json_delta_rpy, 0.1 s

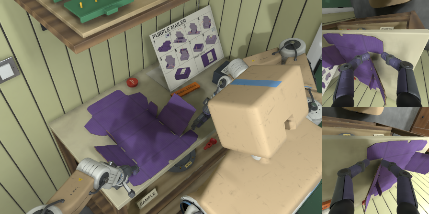R 371 -194 55, 18 47 -86, -10 88 46, 26, tips 0 -22 146, 0 21 146. L 368 170 54, 19 -47 -86, 9 88 -46, 26, tips 0 22 146, 0 -21 147. Base. Camera -123 451 1053, 50 -45 -74, -67 -75 0

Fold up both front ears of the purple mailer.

{"right": {"position": {"x": 1.8, "y": 1.4, "z": -9.1}}, "left": {"position": {"x": 2.0, "y": -1.5, "z": -9.5}}}
